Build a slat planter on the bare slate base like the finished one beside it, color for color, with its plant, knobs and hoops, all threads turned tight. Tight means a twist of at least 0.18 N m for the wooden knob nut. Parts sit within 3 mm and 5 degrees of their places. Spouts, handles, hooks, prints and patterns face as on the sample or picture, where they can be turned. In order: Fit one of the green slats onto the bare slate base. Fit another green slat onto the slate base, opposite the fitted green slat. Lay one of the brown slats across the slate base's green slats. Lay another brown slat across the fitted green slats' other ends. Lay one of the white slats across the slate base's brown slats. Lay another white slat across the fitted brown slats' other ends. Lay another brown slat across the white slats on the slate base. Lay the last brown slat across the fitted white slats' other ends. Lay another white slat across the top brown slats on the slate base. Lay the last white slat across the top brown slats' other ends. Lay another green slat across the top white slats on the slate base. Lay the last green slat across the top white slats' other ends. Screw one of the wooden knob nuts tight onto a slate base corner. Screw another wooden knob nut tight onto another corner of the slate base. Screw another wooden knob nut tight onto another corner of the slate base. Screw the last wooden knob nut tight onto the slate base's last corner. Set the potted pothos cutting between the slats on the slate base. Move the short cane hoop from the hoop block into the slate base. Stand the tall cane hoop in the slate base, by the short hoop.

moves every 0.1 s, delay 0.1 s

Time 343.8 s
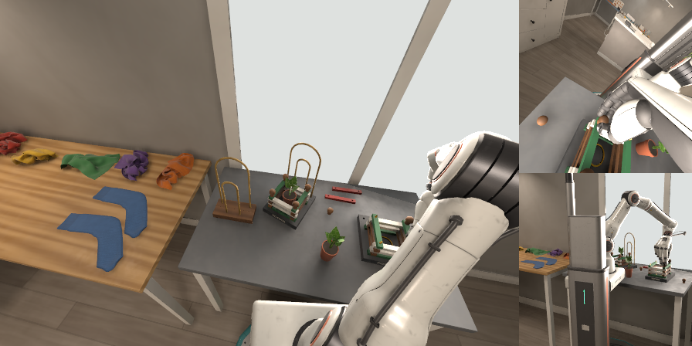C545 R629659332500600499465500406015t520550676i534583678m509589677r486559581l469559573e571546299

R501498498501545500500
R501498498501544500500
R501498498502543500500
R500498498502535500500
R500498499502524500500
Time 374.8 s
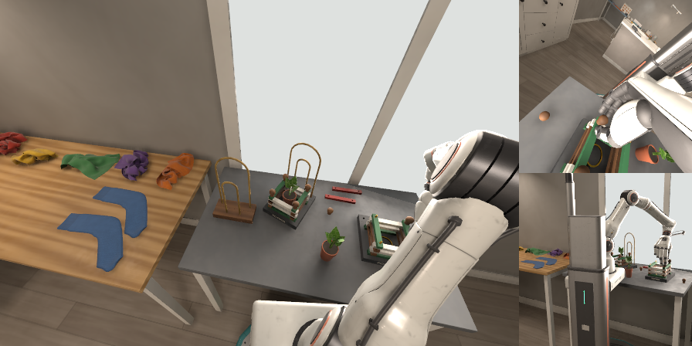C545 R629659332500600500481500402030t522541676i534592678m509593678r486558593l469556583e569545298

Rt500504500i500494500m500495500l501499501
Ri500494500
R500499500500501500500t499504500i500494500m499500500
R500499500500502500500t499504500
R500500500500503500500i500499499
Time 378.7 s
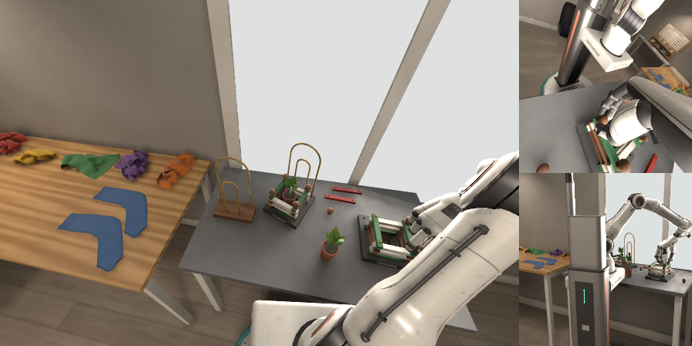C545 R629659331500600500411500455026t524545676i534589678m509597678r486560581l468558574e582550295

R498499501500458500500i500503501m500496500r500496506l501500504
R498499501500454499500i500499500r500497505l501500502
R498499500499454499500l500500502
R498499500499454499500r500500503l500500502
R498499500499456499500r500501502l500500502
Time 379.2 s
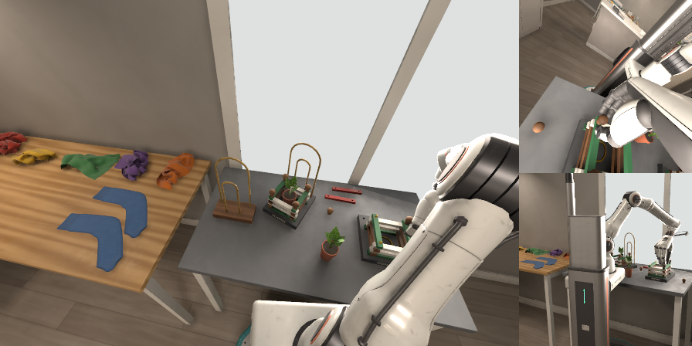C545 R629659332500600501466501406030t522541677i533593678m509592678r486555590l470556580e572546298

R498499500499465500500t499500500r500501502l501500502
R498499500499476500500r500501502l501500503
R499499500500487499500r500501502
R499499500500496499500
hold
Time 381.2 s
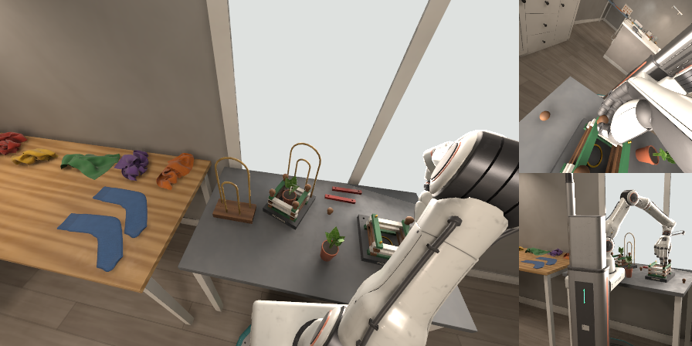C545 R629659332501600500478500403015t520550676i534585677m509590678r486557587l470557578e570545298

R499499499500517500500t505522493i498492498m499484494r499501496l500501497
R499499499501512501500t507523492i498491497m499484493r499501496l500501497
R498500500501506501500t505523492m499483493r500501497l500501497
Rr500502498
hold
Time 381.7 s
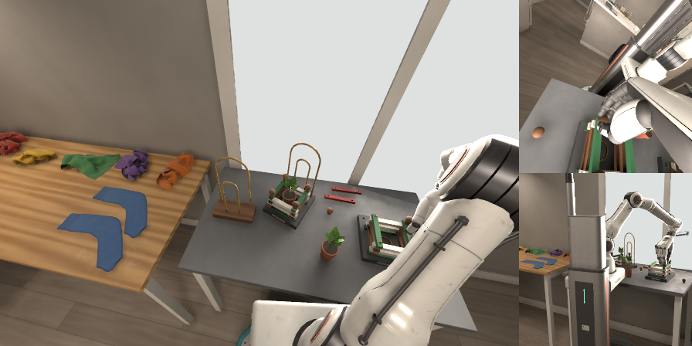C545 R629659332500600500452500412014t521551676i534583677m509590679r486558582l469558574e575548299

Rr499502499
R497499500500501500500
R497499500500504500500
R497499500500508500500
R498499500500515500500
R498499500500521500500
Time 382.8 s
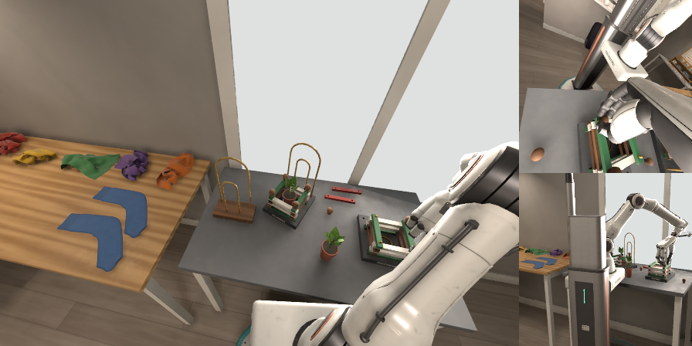C545 R630659332500600500424500435013t523552676i534582676m509590679r486561580l469559573e579550297

R497499501500504500500
R497499501500508500500
R498500501501515500500
R497500501501521500500
R497499501501519500500
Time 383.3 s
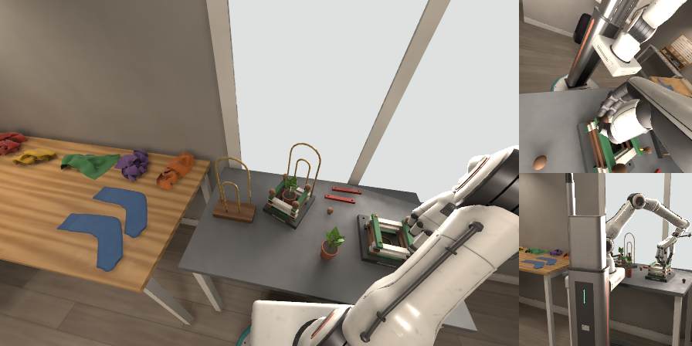C545 R630659331501600500417500445013t521552676i534581676m509591679r486561580l469559573e581550296

R497499502501515501500t501521492i498496499m499480491
R497499503501508500500
R497499504501503500500
hold
R498500504
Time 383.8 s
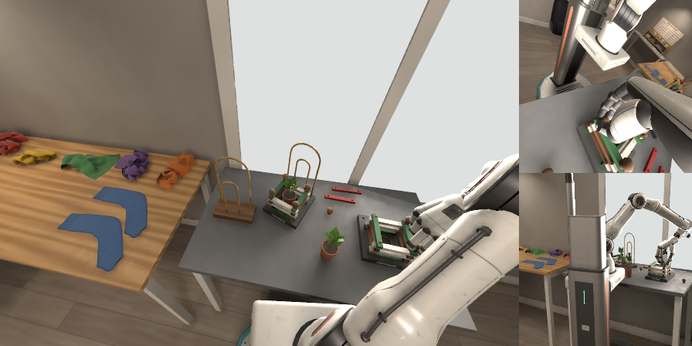C545 R630659331500600499407500464011t525553675i533580676m509591679r486561580l469559573e582550294

Rt498515495i499497499m499485494
Rt499505499i500499500m500495498
Rt500499500i500501500m500501500
R497500504501499500500t500499500i500501500m500501500
R497500503501498500500t499498500i499501500m500501500
R498500502500497500500t499498500i499501500m500502500
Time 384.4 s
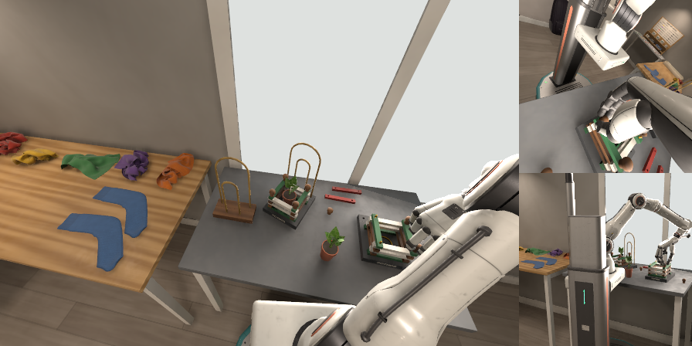C545 R629659331500600500407500464015t526551676i534583677m509592679r486561580l469559573e582550294

R499500502500495500500t498494500i499503500m500504500r500499502l500499502
R499500502500488499500t497492500i500505500m500501499r500498506l500498505
R499499501501480499500t496493500i500506500m500498499r500498505
R499499501501470500500i500505500r500498509l501498508
R499499501500464500500
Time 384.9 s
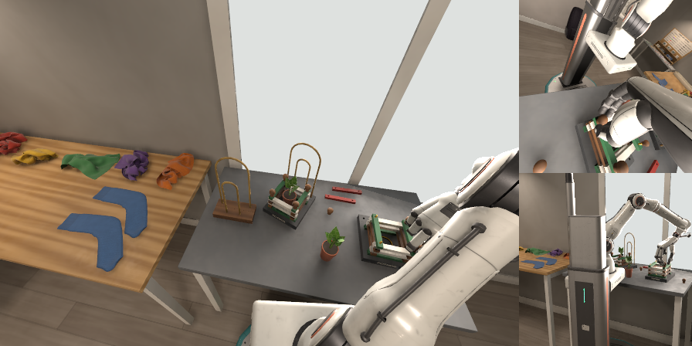C545 R629659332500600500415500448029t523542676i534590677m509594678r486559585l469557577e581550296

R498500501499469499500i500500501r500499507l501499506
R498499500499478499500r500500503
R499499499499488500500r500500502
Rr500500501
hold
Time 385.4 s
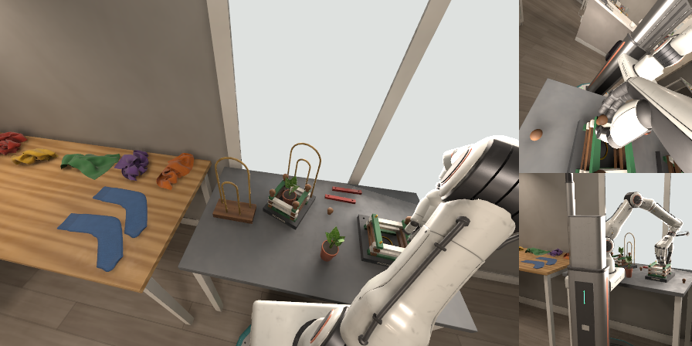C545 R629659332500600500448500415030t522541676i534592678m509592678r486557593l469555584e575548299

hold
hold
hold
R499500500
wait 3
Rt500503501i500493500m500495500
hold
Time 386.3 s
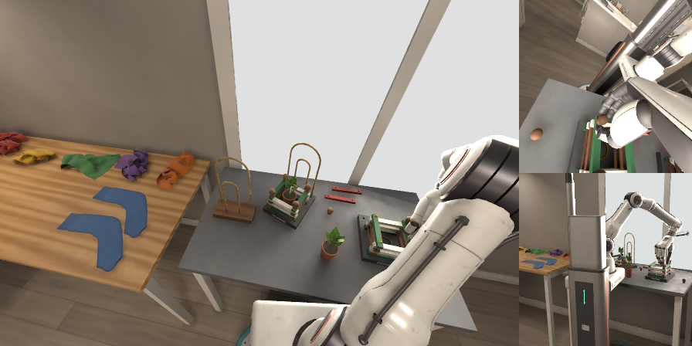C545 R629659332500600500448500414030t522541676i534592678m509592678r486557594l469555584e575549299

R499499499500501500500t500504501i500493500m500494500
Rt500505500i500499499m500500499
R500499500501502500500t500506499m500501499
R500499501501505500500t500506499
R500499500500509500500t500505500
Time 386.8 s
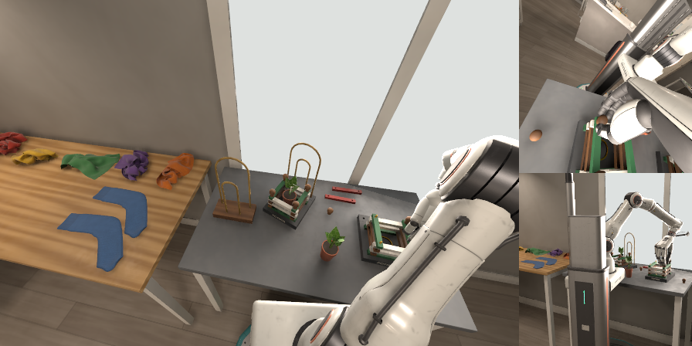C545 R629659332500600500447500415020t522547677i534588678m509590678r486557594l469555584e576548299

R500499499500513500500t500503499i499496499m500497499
R499499498500520500500t501511496i498491497m500492497r500500497l501500497
R499499498500525500500t502521492i497487496m499487495r500500496l501501496
R499499499500526500500t503524491i497487496m499488495r500500496
R499499499501525500500t504520493i498489497m499490496r500500496l501501496
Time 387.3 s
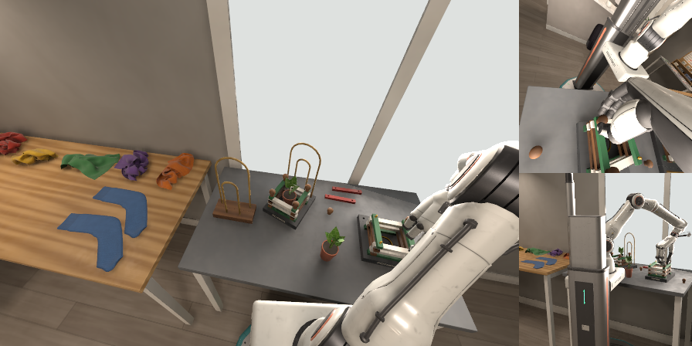C545 R629659332500600500423500436016t520550676i534586678m509589677r486557591l470556582e580550297

R498499499501521500500t506517495i498492498m500491497r500500496
R498499500501514500500t507519494i498491497m500489496r500501496l501501497
R498499501501507500500t508521493i498491497m500488495r500501496l500501497
Rt508523492i497489496m500487495r500501496l500501497
Rr500501496l500501497
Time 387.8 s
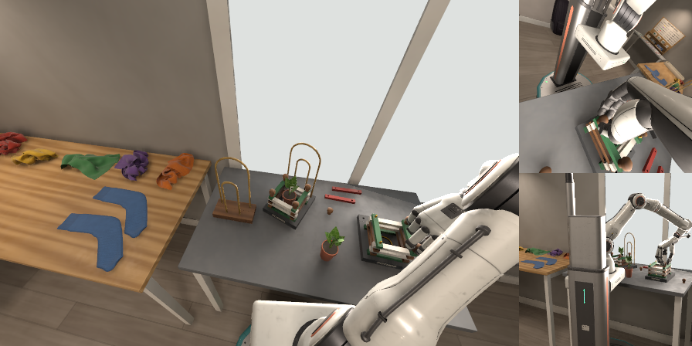C545 R629659331500600500407500464015t518551676i534585678m509590678r486558585l470557577e582550294

Rt508523492r499501497l500501497
Rt506517494i498492497m499491496
Rt502506498i499497499m500497499r500500501l500500501
Rt500499500i500501500m500501500
R498499500500499500500t500499500i500501500m500501500
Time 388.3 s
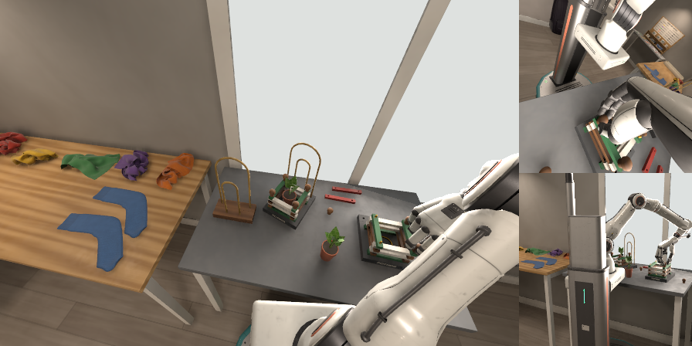C545 R629659331500600500407500464016t518551676i534586678m509590678r486559581l469559573e582550294

Rt500498500i500501500m500502500
R499499500500498500500t500498500i500502500m500503500
R499499500500495500500t500497500i500503500m500504500
R499499500500488500500i500503500m500501500
R499500500500480500500m500499500
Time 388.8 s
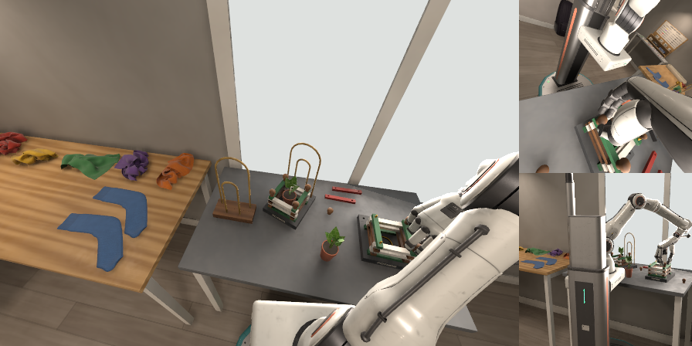C545 R629659332500600500408500460023t518547676i535590678m509593678r486558583l469559575e582550294

R499500501500471500500t501497500m500498500r500499503l501498504
R499499501500465500500t502496500i499500500
R498499501500469499500t502496501i499500500r500499508l500499503
R498499500499479499500t502498501l500499502
R499499500499490500500r500500506l500500502
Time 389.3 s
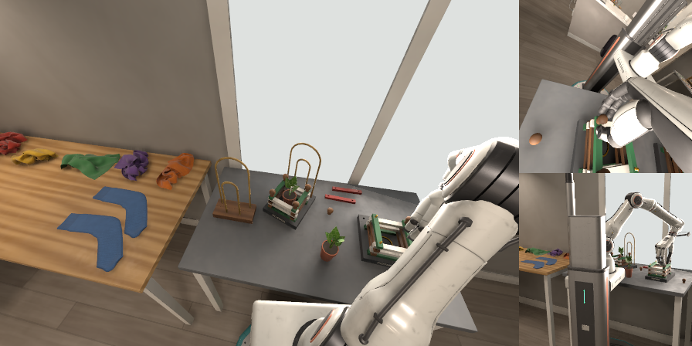C545 R629659332500600501440501420028t520542676i534591678m509592678r486557587l469557579e577549298

Rt501500500l500500502
Rr499500502l500500502
Rl500500502
Rt500503500i500497500m500498500r500500501l501499504
Rt500505500i500495500m500495500
Rt500505500i500495500
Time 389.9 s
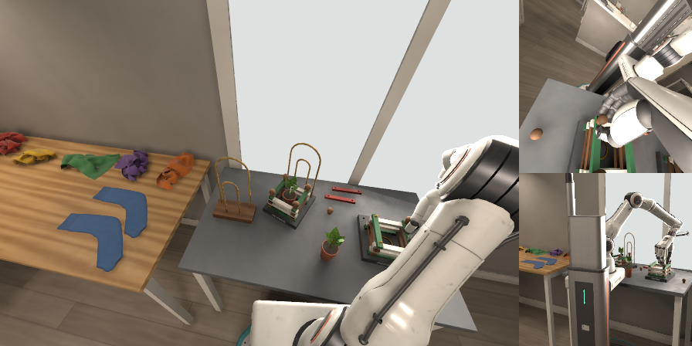C545 R629659333500600500448500415028t521542677i534591678m509592678r486557593l469556583e575549299

R500499499t500505500i500500499m500501500
R500499499500501500500t500504500i500501500
R500499499500503499500t500504500m500501500
R499500499500504499500t500505500
R499500499500508500500t500504499i499497499m500497499
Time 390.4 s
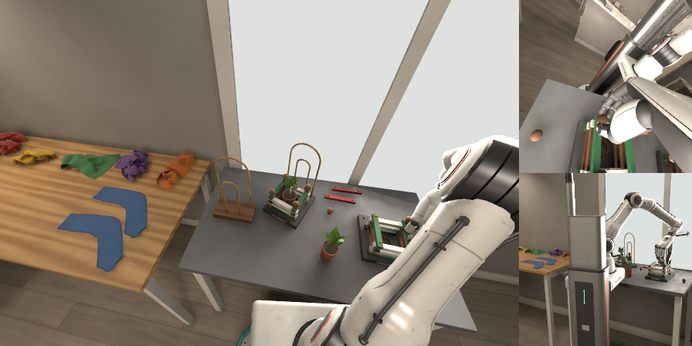C545 R629659332500600500447500415021t521548677i534590678m509592678r486557594l470555585e576549299

R500499499500514500500t501513495i499492497m500493497r500500497l500501497
R500499498500520500500t502522491i498488496m500489495r500500496l501500496
R499499498501524500500t503525491i498488496m499488495r500500496l501501496
R499498498501526500500r500500496l501501496
R499498498501526500500t506523492i498490497r500500496
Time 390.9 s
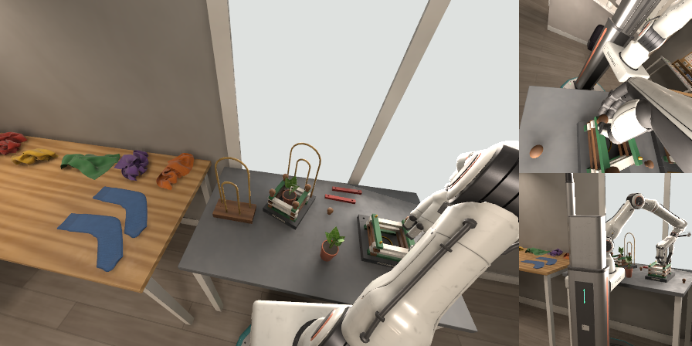C545 R629659332501600499424500436015t519552676i534587677m509590677r486557590l470556581e579550297

R498498499501520501500t509523492r500500496l501501497
R498498499501515501500r500501496l500501497
R497498500501508500500
Rr499501496l500501497
hold
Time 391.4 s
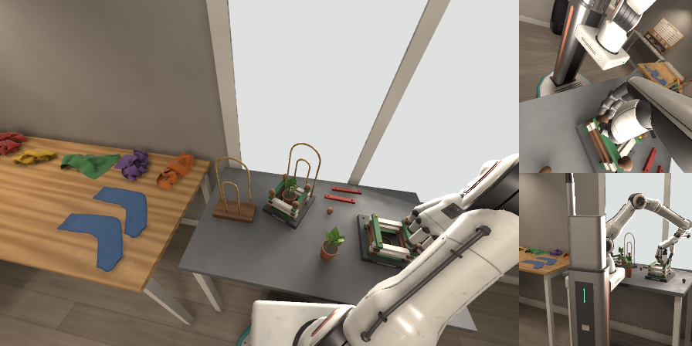C545 R629659331500600500407500464015t517552676i534586677m508590677r487558585l470558576e582550294

Rt510523492r499501497l500501497
Rt507518494i498493498m500492497
Rt502506498i499498499m500497499r500500501l500500501
R498499500500500500500t500499500i500501500m500501500
R498499500500499500500t500499500i500501500
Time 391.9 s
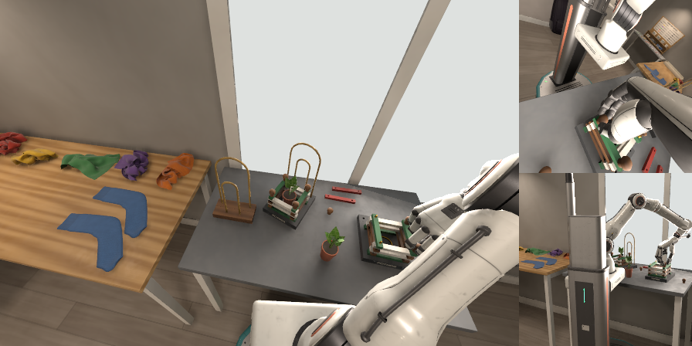C545 R629659331500600500407500464016t518551676i534587677m508590677r486558582l469559574e582550294

Rt500499500i500502500m500502500
R499499500500498500500t500499500i500502500m500503500
R499499500500495500500t500497500i500503500m500503500
R499499500500488500500m500501500
R499499500500480500500m500499500r500500501l501499501
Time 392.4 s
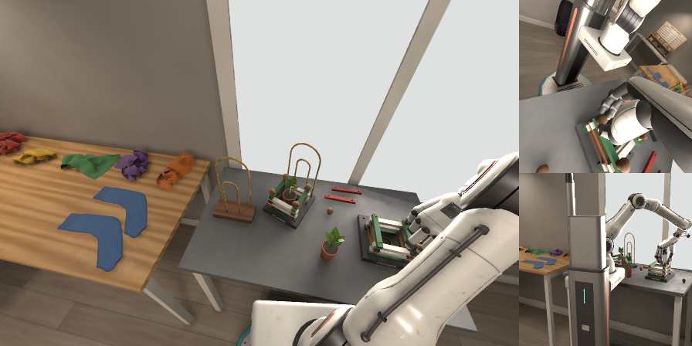C545 R629659332500600500409500458024t518547676i535591677m508593677r486558583l469559575e582550294

R499500500500471500500t502496500i499500500m500498500r500499505l500499502
R499500501500465500500t503496500m501499500r500499506l501498507
R498499501500469499500t503496500r500499506
R499498501499479499500r500500506l501499505
R499499500499489500500r500500503
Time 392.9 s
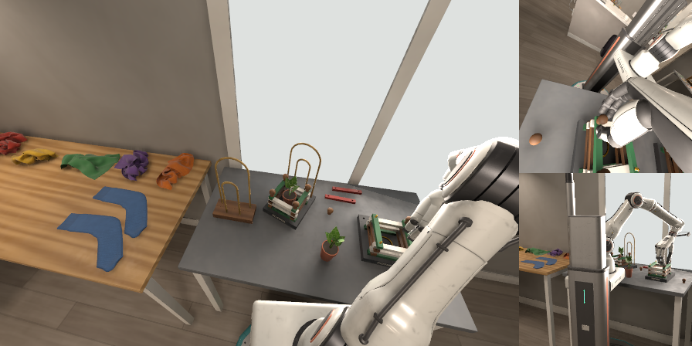C545 R629659332500600501444501417028t521542676i534591678m509592677r486557589l470556581e577549298

Ri500501501r500500503l500500502
Rl500499502
hold
Rt500501501i500497500m500498501r500500501
Rt500503501i500493500m500496501
R499499499500501500500t501504500
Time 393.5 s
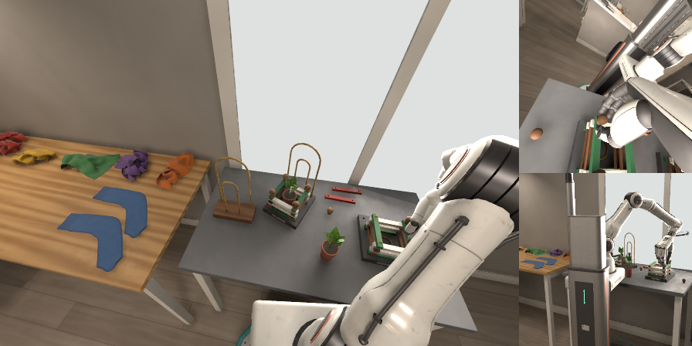C545 R629659332500600500448500414028t521542677i534591678m509591678r486557593l470555584e575549299

Rt500506500i500499500m500501500
R500499500500501500500t500505500
R500499500500503499500t500504500
R500500499500505499500t500505500m500500499
R499500499501508500500t500505500
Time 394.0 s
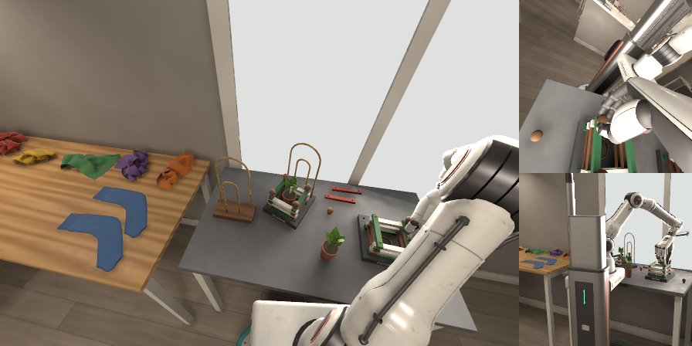C545 R629659332500600500445500416021t521549677i534589679m509592679r486557594l470555584e576549299

R499499499501513500500t500501499i500497499m500498499
R499499498500520500500t501509497i499492498m500494498r500501498l501501498
R499499498500524501500t502518493i498487496m499489496r500500496l501501496
R500499498500526501500t503526491i497486496m499488496r500500496
R499499498500526500500t505525491i497487496r500500496l501501496
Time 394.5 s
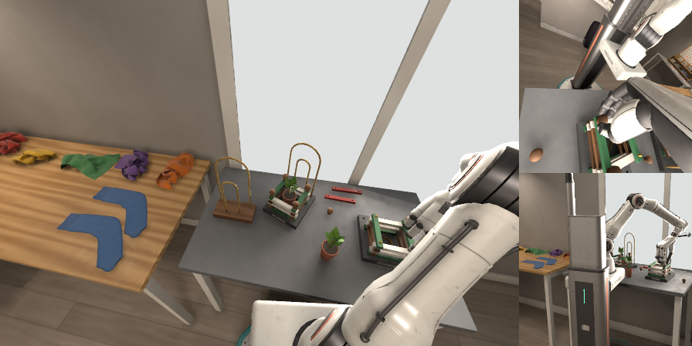C545 R629659332500600500420500440016t519551676i534586678m509589677r486557591l470556582e579550297

R499499499501521500500t507522492i498489496m500490496r500500496l501501497
R498499500501514500500t509525491i497489496m500489496r500500496l501501497
R498499500501507500500t509524491i497489496r500501496l500501497
Rm500488495r500501496l500500497
Rt510524491r500501496l500501497
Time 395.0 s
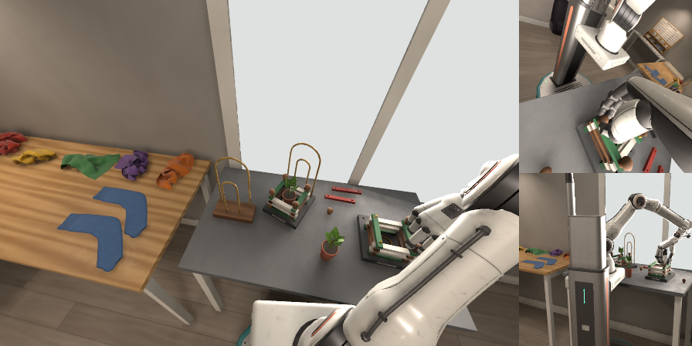C545 R629659331500600500407500464014t517552676i534585678m509590678r486557585l470558577e583551294

R497498501
Rt508518494i498492497m500490496l500500498
Rt503506498i499497499m500497499r500500501l500499500
Rt499500500i500501500m500501500l500499502
Rt499499500i500501500m500502500
Rt499499500i500501500m500502500
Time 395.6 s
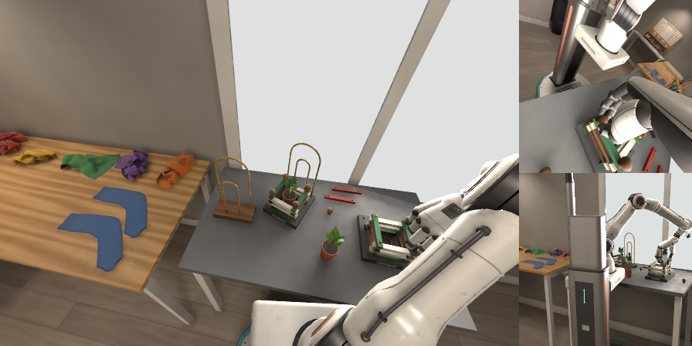C545 R629659331500600500407500464017t517550676i535586678m509591678r487558583l469557575e582550294

Rt500499500i500502500m500503500
Rt500497499i499503499m500504500
Rt500497499i499503499m500502500
Rm500499500
Rt500499500m500496500
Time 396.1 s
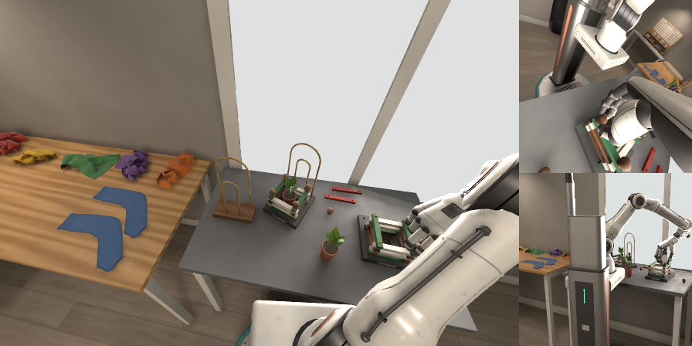C545 R629659332500600500407500464025t517547675i534590677m509595678r487558583l469557576e582550294

Rt502497501i500501501m500497500r500499503l500500502
Rt503496501r500497504l500500504
Rt504497501r499499508l500500505
Rt503498501r499501505l500500504
Rr500501505
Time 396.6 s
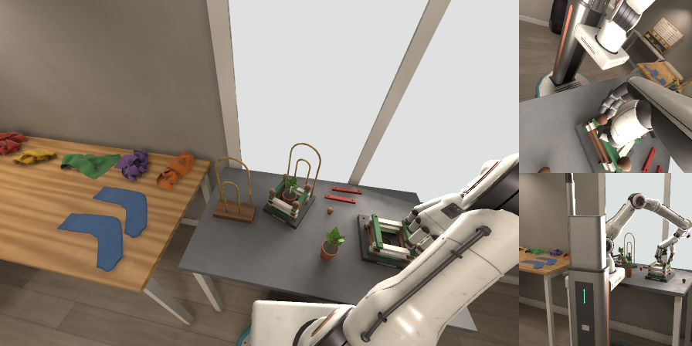C545 R629659332500600500407500464028t519542676i534592678m509592678r486555588l469557580e582550294

Rt501499500l500500502
Rr500500503l501499502
hold
R500500500500496500500
R501499501500491500500l501499501
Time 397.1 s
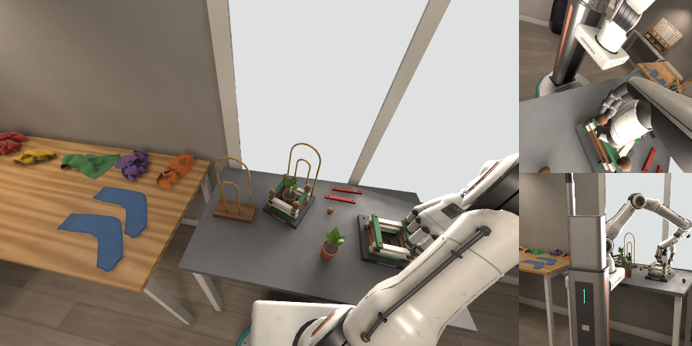C545 R629659332500600500407500463029t521541676i534592678m509592678r486557594l470556584e582550294

R500499501500485500500
R499499501500478500500
R499500501500473499500
R499499501500471499500
R498499501499477500500i499500500
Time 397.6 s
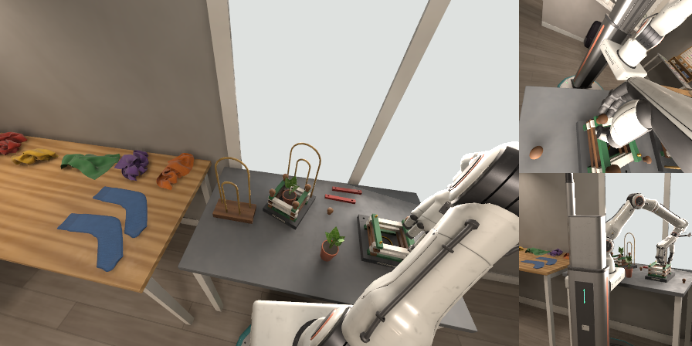C545 R629659332500600501424500435030t521541676i534592678m509592678r486557594l470556584e580550297

R499499501499484500500
R500499500500492499500
hold
Rm500499500
hold
Rt500502500
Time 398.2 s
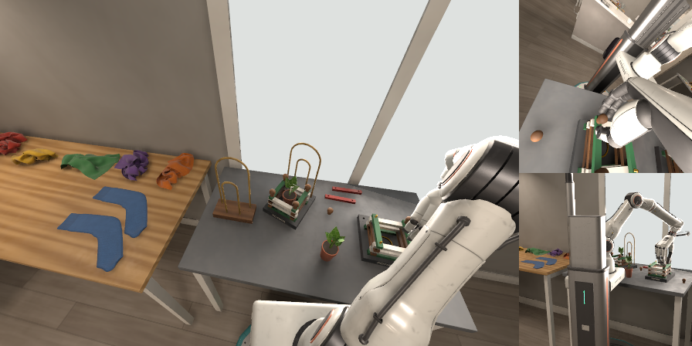C545 R629659333500600500444501417030t521541676i533593678m509593678r486557594l470556584e576549299

Rt500504500m500499500
hold
R499500500500501500500t500504501
Rt500503501
R500500499500502500500t500504500
R500499499500504500500t500506500
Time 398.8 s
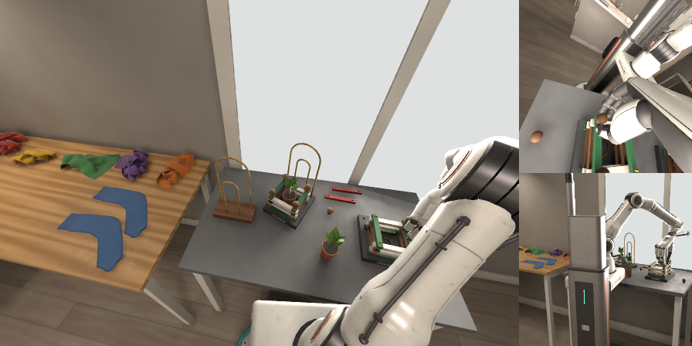C545 R629659333500600500443500418026t521546677i533593678m509593678r486557594l470556584e576549299

R499499499500508500500t500506500
R499499499500513500500t500505500
R500499499500518500500t500501499
R500499499500522500500t501514495i499492498m500493497r500501497l500500498
R500499498501524500500t503527490i498486496m499486495r500500496l500500496
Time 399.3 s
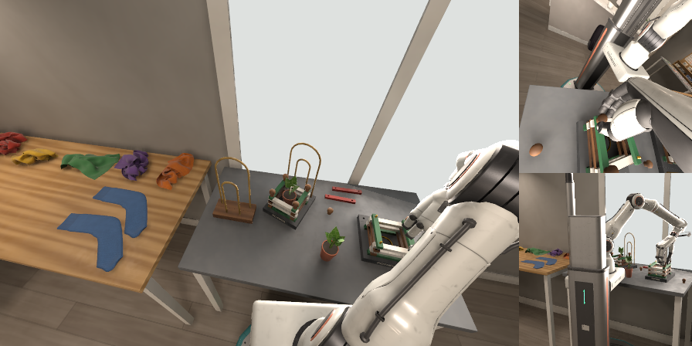C545 R629659333500600499424500435020t521551677i533593678m509593678r486557594l470556584e579550298

R499499498501523500500t504536485i498481494m499482493r500500496l501500496
R499499499501519500500t506535485r500500496l501501496
R498499499501513500500i497482494r500500496l501501496
R498499499500506500500r500500496
R498499499500502500500t509534485r500501496l500501497
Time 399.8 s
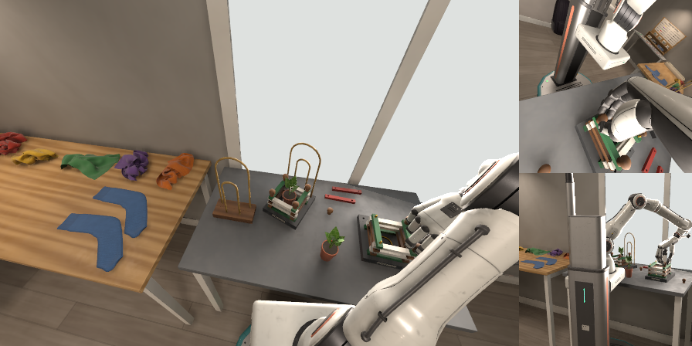C545 R630659332500600500407500464014t518554676i535589678m508589677r486557587l470557578e582551294

Rr500501496l500501497
hold
Rt508526490i497487496m500488495r500500498l500500498
Rt503509498i499496499m500496499r500500501l500500501
Rt500499500i500501500m500501500r500500502
Rt500499500
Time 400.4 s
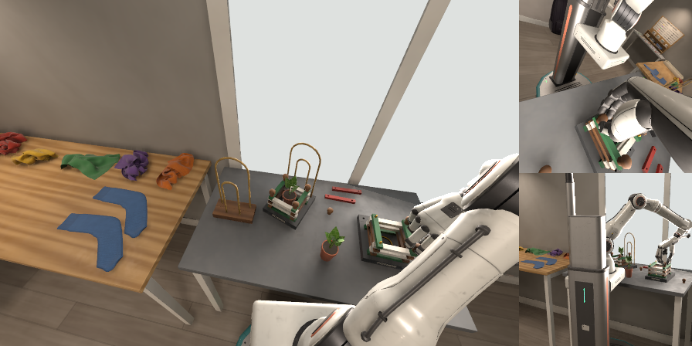C545 R630659332500600500407500465014t518554676i535589678m508589677r487557583l470558574e583551294

Rt500499500i500502500m500502500
Rt500499499i500502500m500503500
R499499500t501495499i500505500m500505500r500500502l500499502
Rt502490500i499504500r500500503l501498504
Rt503490500i499502500m501501500r500498504l501498506
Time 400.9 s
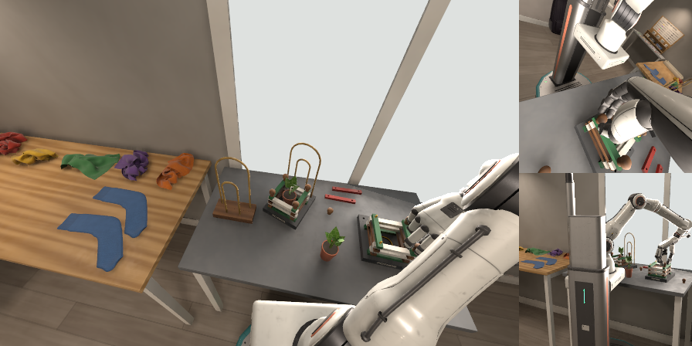C545 R629659332500600500406500465022t518550676i536593678m508593677r487557585l469557576e582551294

Rt502494500i499498500m501498500r499500503l501499506
Rt502499500i499497500m501497500r499500503l500500503
Ri499497500r500500503l500500502
Rr500500503
Rl500500501
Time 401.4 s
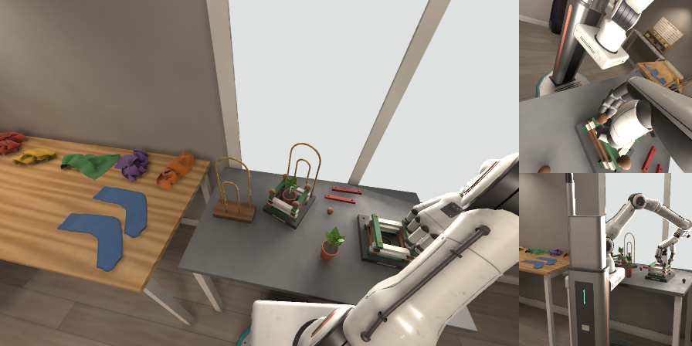C545 R629659332500600500407500465030t521541676i534593678m509592677r486556592l470555584e583551294

Rr500501502
Rt500499500i500501500m500501500
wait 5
R499498499
R499494499
R501489497500499500500
R509485490500495500500
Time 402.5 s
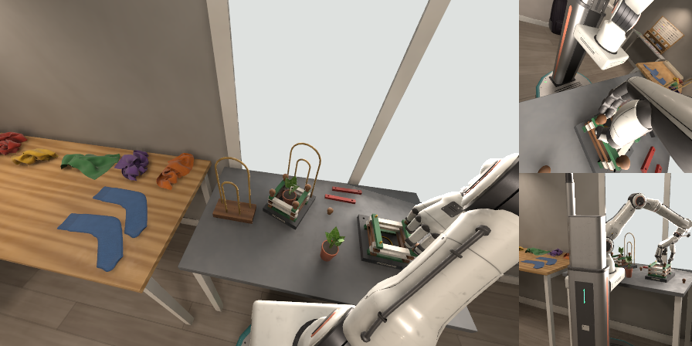C545 R629657332500600500407500464032t521540676i534594678m509593677r486557594l470556584e582550294

R518486484500489500500
R527498485500483500500
R535511490500478500500
R539521497499476500500
R538525503499476499500
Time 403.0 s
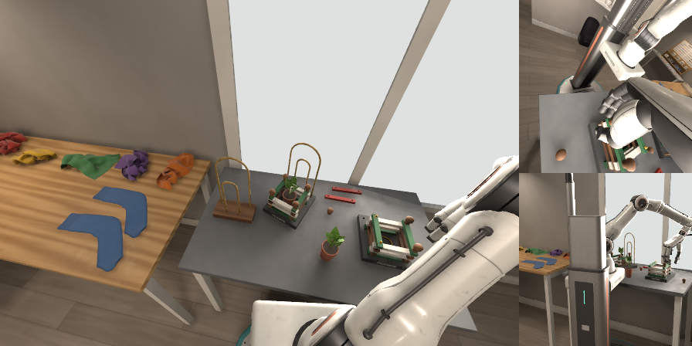C545 R641655326500600501418500442032t521540676i534594678m509593677r486557594l470556584e586553295

R536530509500476499500
R531531512500477499500
R524532511500478498500
R516530509500480498500
R508523505500487498500
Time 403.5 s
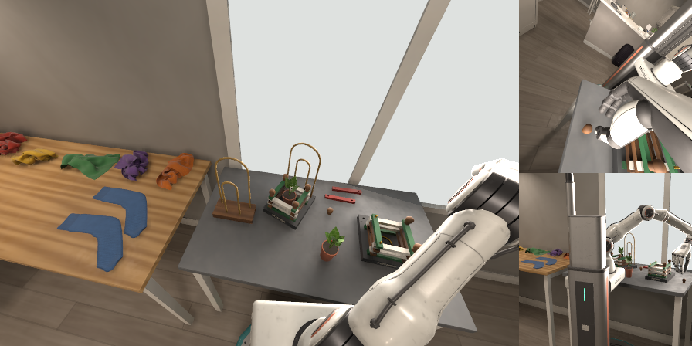C545 R660673331499600500454499411032t521540676i534594678m509593677r486557594l470556584e595569304

R502514502501494498500
R500506500501497499500
hold
hold
hold
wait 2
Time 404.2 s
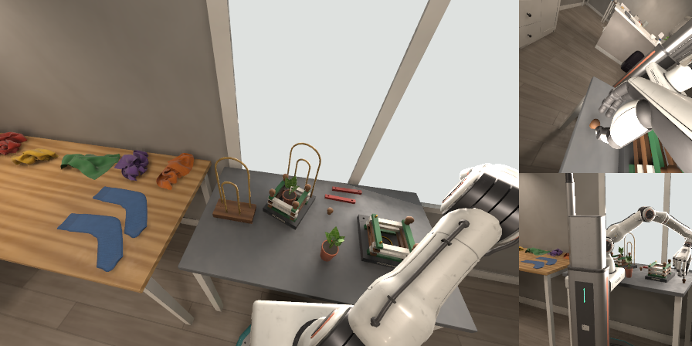C545 R662678332500600500462500407032t521540676i534594678m509593677r486557594l470556584e595572307

hold
R501503500
R503507501
R503513501
R502515500
R501514500
